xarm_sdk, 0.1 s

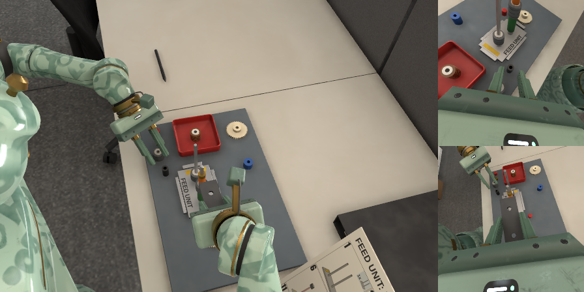R 473 -97 197, 23 67 -71, 95 -33 0, 35. L 475 144 64, 9 -71 -70, -99 -12 -1, 29. Camera 264 -370 866, 35 46 -81, 82 -57 3
right.set_servo_cartesian([473.0, -97.0, 197.3, 179.9, -45.1, 71.0])
right.set_gripper_position(270)
left.set_servo_cartesian([475.0, 144.2, 63.7, -179.2, -45.4, -83.7])
left.set_gripper_position(226)

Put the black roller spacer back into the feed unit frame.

right.set_servo_cartesian([472.9, -97.0, 197.4, 179.9, -45.1, 71.1])
right.set_gripper_position(0)
left.set_servo_cartesian([475.8, 140.8, 59.8, -179.3, -45.3, -83.7])
